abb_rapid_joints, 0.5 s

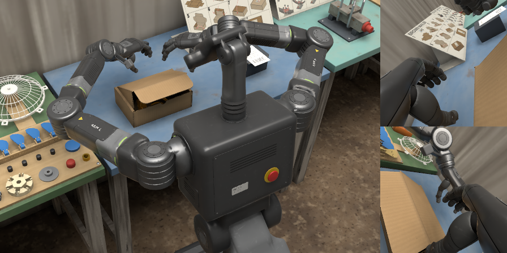R joints 102 52 -74 122 73 -56 32, 491 -77 199, 22 19 -96, 67 68 29, 85, tips 15 -3 125, 21 97 125, 4 96 125, -13 97 121, -28 98 106. L joints 94 27 -81 71 117 -40 -39, 646 -11 121, 16 -39 -91, -34 84 -42, 60, tips 15 -9 124, 21 -85 125, 4 -84 126, -12 -84 122, -27 -87 109. Torso joints 175. Base. Camera -693 582 1211, 62 -37 -69, -49 -87 3
T_ROB_R: MoveAbsJ [102.1,51.7,-74.2,122.5,73.3,-56.5,31.7], vmax, fine, tool0;
T_ROB_R: g_MoveTo 84.7;
T_ROB_R: Set_thumb [14.9,-3.1,124.6];
T_ROB_R: Set_index [21.0,96.6,125.2];
T_ROB_R: Set_middle [4.3,96.4,125.2];
T_ROB_R: Set_ring [-12.5,97.1,121.4];
T_ROB_R: Set_little [-27.5,97.9,105.6];
T_ROB_L: MoveAbsJ [93.6,26.9,-80.7,71.4,116.9,-39.6,-39.5], vmax, fine, tool0;
T_ROB_L: g_MoveTo 60.3;
T_ROB_L: Set_thumb [14.8,-9.1,124.2];
T_ROB_L: Set_index [21.1,-84.6,125.4];
T_ROB_L: Set_middle [3.9,-84.2,125.6];
T_ROB_L: Set_ring [-12.2,-84.4,122.0];
T_ROB_L: Set_little [-27.2,-87.0,109.0];
Set_torso [175.4];
Set_base [0.0,0.0,0.0];

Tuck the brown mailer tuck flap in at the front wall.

T_ROB_R: MoveAbsJ [109.9,36.4,-77.6,124.7,62.1,-78.3,65.5], vmax, fine, tool0;
T_ROB_R: g_MoveTo 84.4;
T_ROB_R: Set_thumb [15.0,-3.1,124.6];
T_ROB_R: Set_index [20.9,96.6,125.5];
T_ROB_R: Set_middle [4.5,96.7,125.2];
T_ROB_R: Set_ring [-12.5,97.2,121.3];
T_ROB_R: Set_little [-28.3,98.2,105.8];
T_ROB_L: g_MoveTo 60.1;
T_ROB_L: Set_thumb [14.8,-9.2,124.2];
T_ROB_L: Set_middle [3.9,-84.1,125.7];
T_ROB_L: Set_ring [-12.1,-84.2,122.0];
T_ROB_L: Set_little [-27.2,-86.9,109.0];
Set_base [0.0,-0.2,0.0];
